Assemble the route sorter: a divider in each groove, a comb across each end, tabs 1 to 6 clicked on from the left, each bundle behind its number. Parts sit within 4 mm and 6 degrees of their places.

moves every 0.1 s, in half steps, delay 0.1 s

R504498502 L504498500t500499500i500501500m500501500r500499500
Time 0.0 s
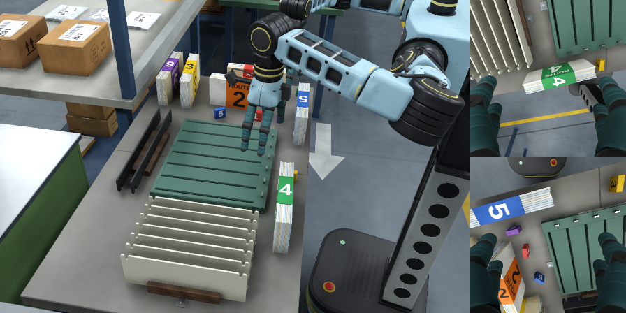C539 R538657536500600500460500408112t519434631i519566631m481566631r481434631e582613598 L514639445500600500540500592112t519566631i519434631m481434631r481566631e577598403

R515498519 Lt500488500i500512500m500512500r500488500
R536500546 L504494502
R556500575 L504492502t500489500i500511500m500511500r500489500
R571500596 Lt500489500i500511500m500511500r500489500
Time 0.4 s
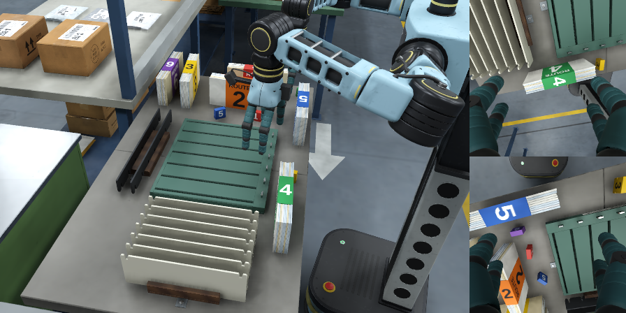C539 R543657541500600500460500408112t519434631i519566631m481566631r481434631e585613605 L514638444500600500540500592093t519554631i519445631m481445631r481555631e577598403

R577498606 L504496502t500489500i500511500m500511500r500489500
R580500608 Lt500489500i500511500m500511500r500489500
R580500608e583506595 Lt500489500i500511500m500511500r500489500
R581500606e595502589 Lt500489500i500511500m500511500r500489500
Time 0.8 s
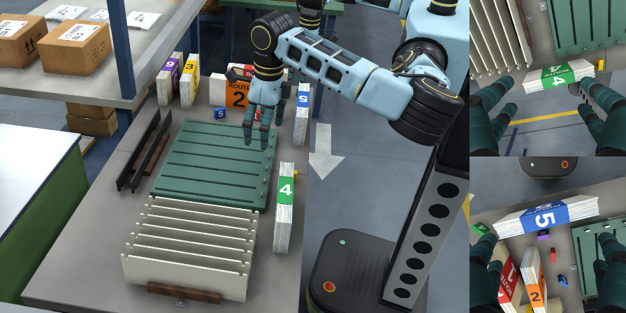C539 R555657560499600500460499408112t519434631i519566631m481566631r481434631e597615623 L514638445500600500540500592069t519542631i519456631m481456631r481544631e577598403

R580500608e604500582 Lt500489500i500511500m500511500r500489500
R580500608 Lt500488500i500511500m500511500r500489500
R582500608 Lt500488500i500512500m500512500r500488500
R582500608 Lt500487500i500512500m500512500r500488500
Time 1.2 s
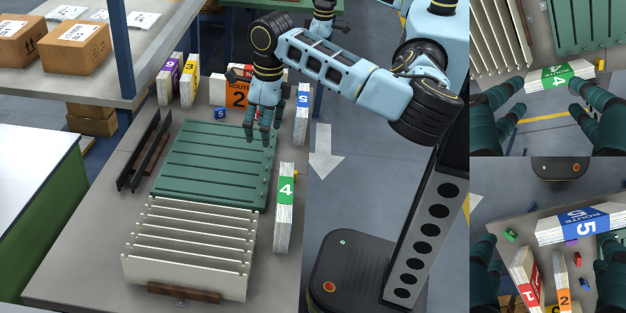C539 R568657578499600499460499408112t519434631i519566631m481566631r481434631e617616637 L514638445500600500540500592043t519528632i519469632m481469632r481531632e577599403

R580500608 Lt500487500i500513500m500513500r500487500
R580500608 Lt500494499i500513499m500513499r500487499
R580500608 Lt500495499i500506499m500506499r500494499
R580500608 Li500506500m500506500r500494500
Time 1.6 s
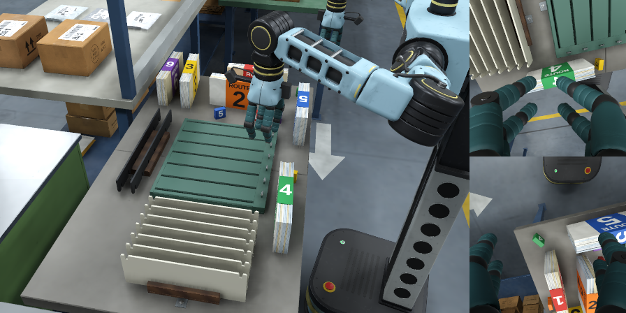C539 R582657596499600499460499408112t519434631i519566631m481566631r481434631e641616643 L514638445500600500540500592018t519517631i519482631m481482631r481518631e577599403

R580500608 Lt500496499i500504498m500504498r500496498
R580502608 Lt500490497i500514495m500514495r500486495
R577508602 Lt500497499i500506498m500506498r500494498
R571516592 Lt500494498i500512496m500512496r500488496
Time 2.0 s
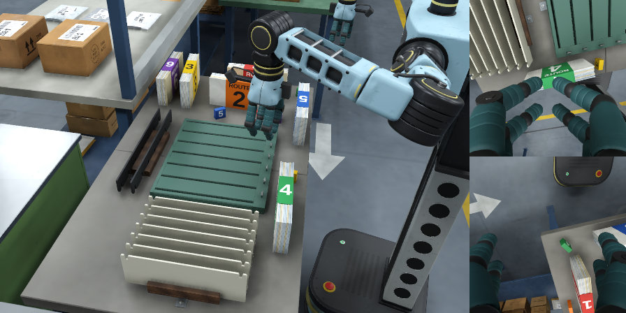C539 R595658614499600499460499408112t519434631i519566631m481566631r481434631e666614640 L514638445500600500540500592002t519509629i519491628m481491628r481509628e577599403

R553518567 Lt500505502i500495503m500495503r500505503
R532512540
R513504517
hold
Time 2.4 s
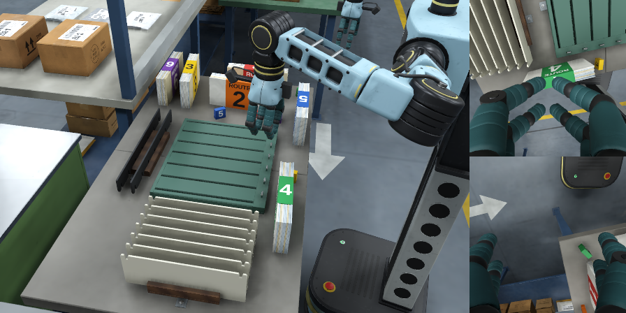C539 R601660623500600500460500408112t519434631i519566631m481566631r481434631e676613636 L514638445500600500540500592010t519514631i519488631m481488631r481512631e577599403

hold
Lm500499500r500501500
Li500499500
hold
L504498500
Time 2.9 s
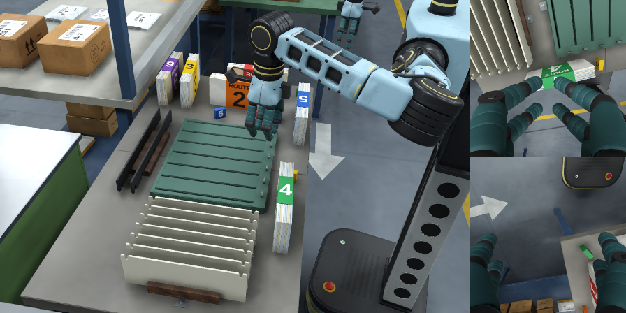C539 R601660623500600500460500408112t519434631i519566631m481566631r481434631e676613636 L514638445500600500540500592012t519514631i519486631m481486631r481514631e577599403

R502498498 L504498498
hold
L504498498
L504498500
hold
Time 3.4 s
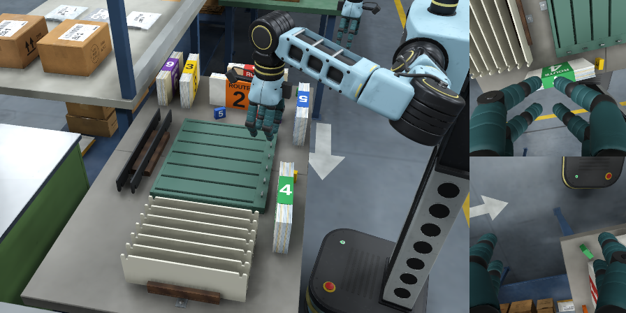C539 R601660623500600500460500408112t519434631i519566631m481566631r481434631e676613636 L515638445500600500539500592012t519514631i519486631m481486631r481514631e577599403

R502500500
B501501500
B507505499
B518512498
B531520496
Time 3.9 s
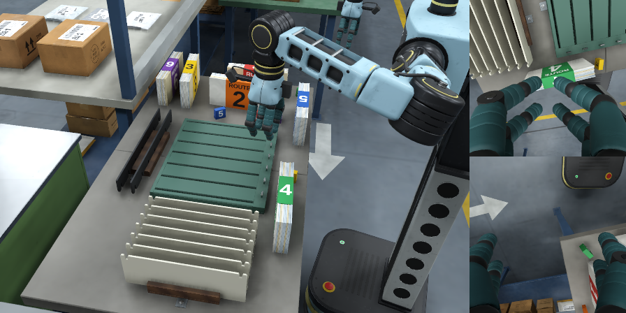C539 R600660623500600500460500408112t519434631i519566631m481566631r481434631e672613635 L513637445500600500540500592012t519514631i519486631m481486631r481514631e572599403

B540526495
B546530494
B549532494
B549531494
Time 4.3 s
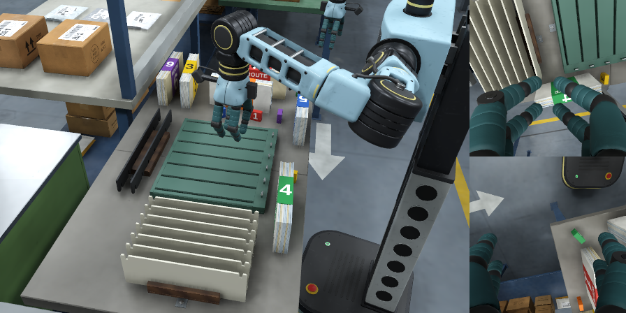C539 R579660620500600500459500409112t519434631i519566631m481566631r481434631e652613631 L490638443500600500541500591012t519514631i519486631m481486631r481514631e548599400

B544529494
B536524495
B526517497
B515509499
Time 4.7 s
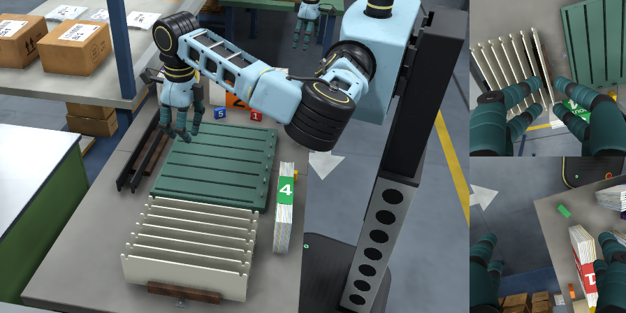C539 R559660617501600500457500410112t519434631i519566631m481566631r481434631e635613627 L467638441501600500543500590012t519514631i519486631m481486631r481514631e528598398

hold
hold
hold
hold
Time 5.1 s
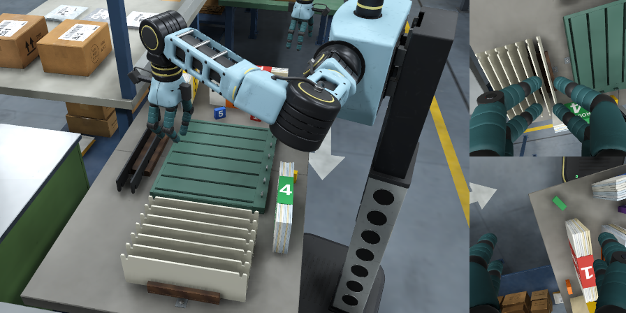C539 R559660617500600500457500410112t519434631i519566631m481566631r481434631e634613627 L466637442500600500543500590012t519514631i519486631m481486631r481514631e526598398

hold
hold
hold
hold
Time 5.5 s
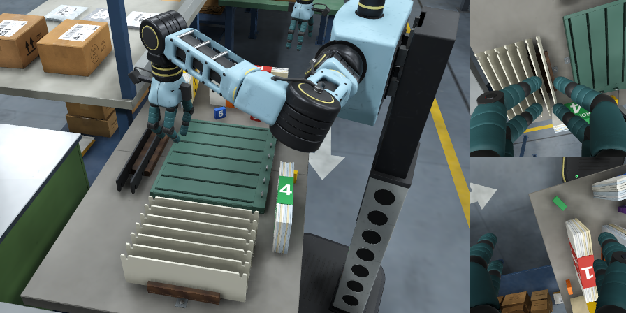C539 R557660617500600500457500410112t519434631i519566631m481566631r481434631e633613628 L465638442500600500543500590012t519514631i519486631m481486631r481514631e526599398

L535498490500486500500
L561504479500472500500
L576530472500462500500
L574562472500460500500
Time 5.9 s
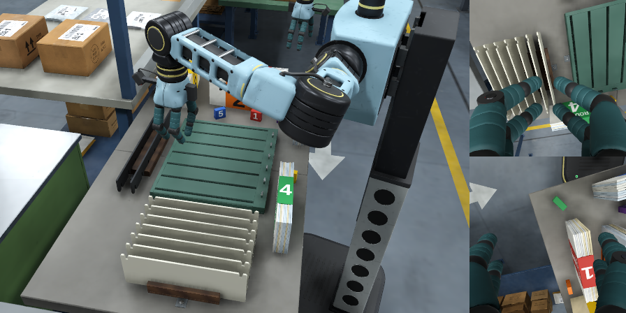C539 R558660617500600500457500410112t519434631i519566631m481566631r481434631e633613627 L471638440500600500534500594012t519514631i519485631m481486631r481514631e536592397

L557594477502470500500
L539616486502482500500
L522628491
L514632495
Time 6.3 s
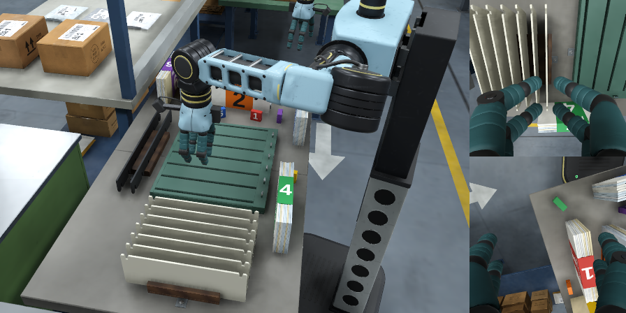C539 R558660617500600500457500410112t519434631i519566631m481566631r481434631e633613628 L480655436500600500518500598012t519514631i519486631m481486631r481514631e544589397

L510626497
L506610498
L504574500
hold
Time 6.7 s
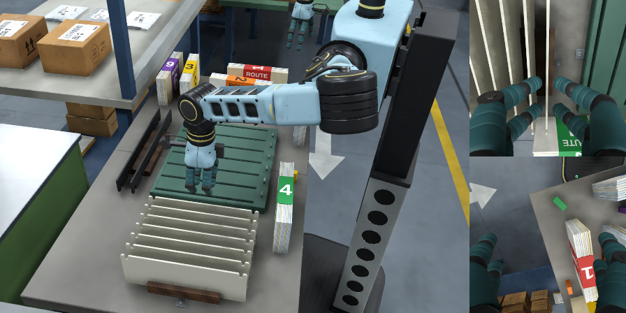C539 R558660617500600500457500410112t519434631i519566631m481566631r481434631e633613628 L481676436500600500517499598012t519514631i519486631m481486631r481514631e539592397

L502512500
R502500500
hold
hold
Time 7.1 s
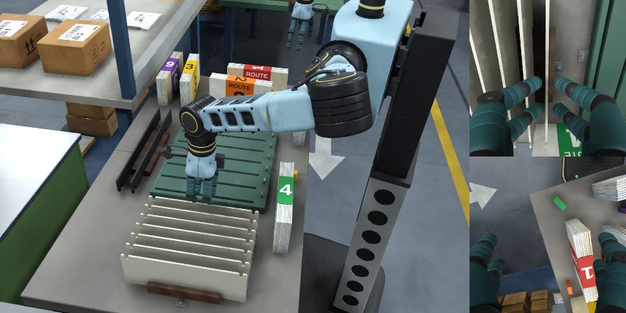C539 R558660617500600500457500410112t519434631i519566631m481566631r481434631e633613628 L481679436500600500518500598012t519514631i519486631m481486631r481514631e539592397

hold
hold
L500498500
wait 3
L500516498
L500530496
L500544498
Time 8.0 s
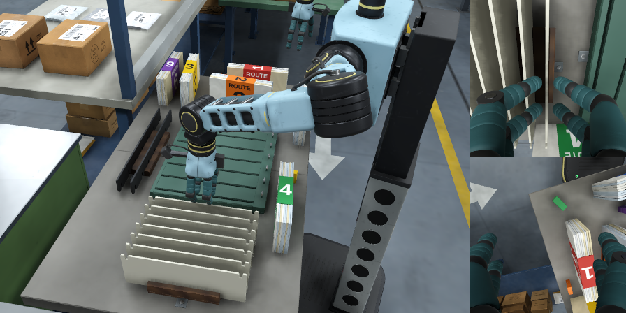C539 R558660617500600500457500410112t519434631i519566631m481566631r481434631e633613628 L481680436500600500518500598012t519514631i519486631m481486631r481514631e538592397

L500546498t500496500i500505500m500505500r500495500
L500536498
L502522498498500500500t500496500i500505500
Lt500496500i500505500m500505500r500495500
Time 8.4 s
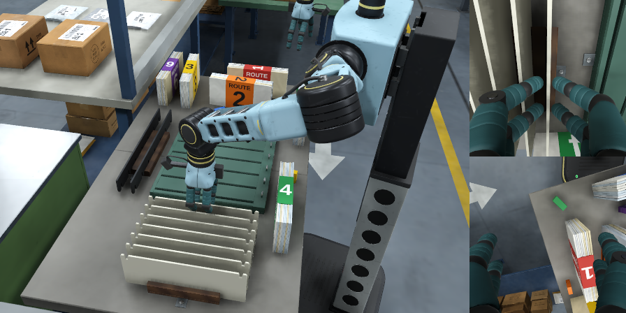C539 R558660617500600500457500410112t519434631i519566631m481566631r481434631e633613628 L480687435500600500518500598006t519511631i519489631m481489631r481511631e534595397

L502502500t500496500i500505500m500505500r500495500
Lt500496500i500505500m500505500r500498500
Lt500498499i500505498m500505498r500495498
L502494500t500492496i500513493m500513493r500487493
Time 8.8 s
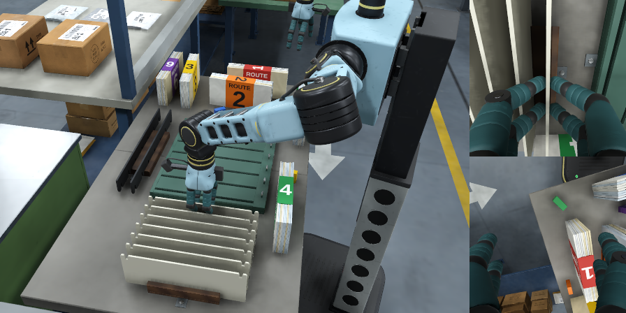C539 R558660617500600500457500410112t519434631i519566631m481566631r481434631e633613628 L480688435500600499518501598001t519509632i519492632m481492632r481509632e534595397

L502486500t500487493i500521488m500520488r500479488
L502468500t500486492i500521487m500521487r500478487
L502454504t500487493i500520488
L507446528m500520488r500479488
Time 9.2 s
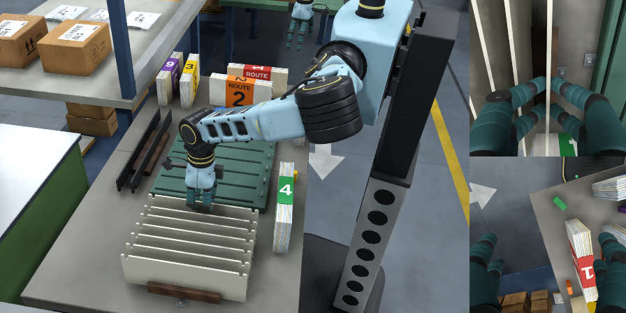C539 R558660617500600500457500410112t519434631i519566631m481566631r481434631e633613628 L480685435500600499518500598000t519508630i519493631m481493631r481507631e536593397

L509446559
L513458593
L514472617
L517486631
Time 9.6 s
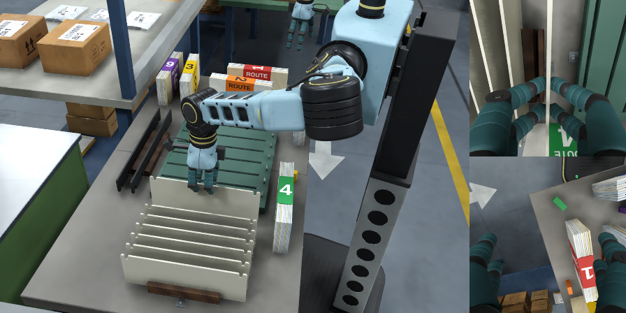C539 R558660617500600500457500410112t519434631i519566631m481566631r481434631e633613628 L482676446500600499518501598000t519508630i519493630m481493630r481507631e532596397

L519494637
L519496637
L519498637e388654564
L519498637e393654590
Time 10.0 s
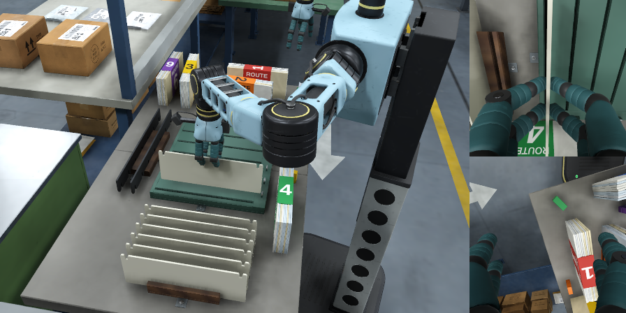C539 R558660617500600500457500410112t519434631i519566631m481566631r481434631e633613628 L484675469500600499518501598000t519508630i519493630m481493630r481507631e514618402

L519498639e400638617
L519498639e409604629
L521498639e417562636
L521498639e423520636
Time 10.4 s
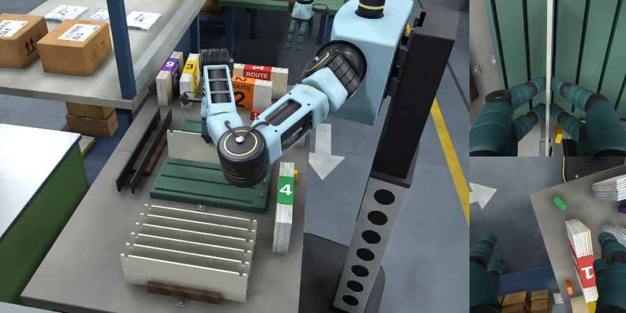C539 R558660617500600500457500410112t519434631i519566631m481566631r481434631e633613628 L487675493501600499517501598000t519508630i519493630m481493630r481507631e497638423

L521498639500500502500e429488634
L521500637e439468633
L519500635e453466634
L519502635e471478635
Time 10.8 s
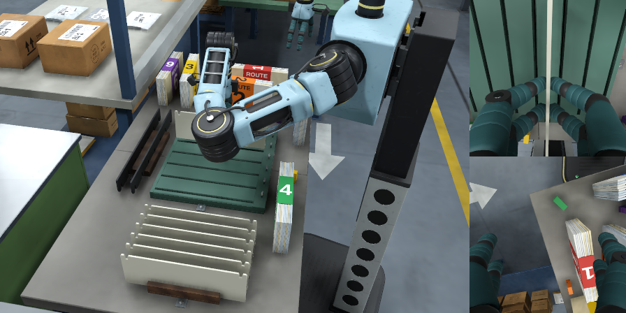C539 R558660617500600500457500410112t519434631i519566631m481566631r481434631e633613627 L490675517500600498517502598000t519508630i519493630m481493630r481507631e486635446

L519506633502500500500
L518516623
L517524603
L511520567
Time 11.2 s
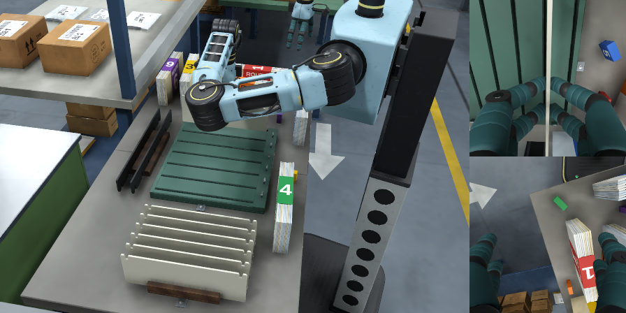C539 R558660617500600500457500410112t519434631i519566631m481566631r481434631e633612627 L493677540500600497517503598000t519508630i519493630m481493630r481507631e485634468

hold
L502504508
hold
hold
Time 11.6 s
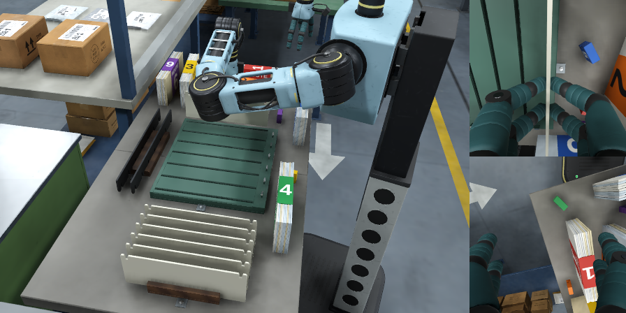C539 R558660617500600500457500410112t519434631i519566631m481566631r481434631e633612627 L494679546500600498517502598000t519508630i519493630m481493630r481507631e486635472

hold
L502510496
L502520494
L502526494
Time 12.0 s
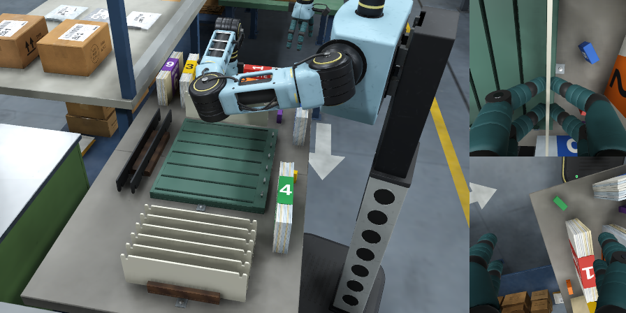C539 R558660617500600500457500410112t519434631i519566631m481566631r481434631e633612627 L494680546500600498517502599000t519508630i519493630m481493630r481507631e486635471

L502528496
L502532496
L502534496
L500524498
